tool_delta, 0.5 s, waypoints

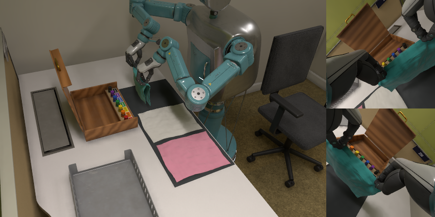R -112 788 1258, 0 100 -4, -87 -2 -49, 0, tips 13 38 122, 20 42 123, 5 46 125. L -49 788 1115, -3 100 3, 93 2 36, 0, tips 12 -39 122, 21 -43 123, 4 -53 123. Base. Camera 955, 3 65 76, 100 -5 0

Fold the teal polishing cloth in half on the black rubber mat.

R500500500t505523490i498485491m499490494 L500500500t506477489i498517491m500505498
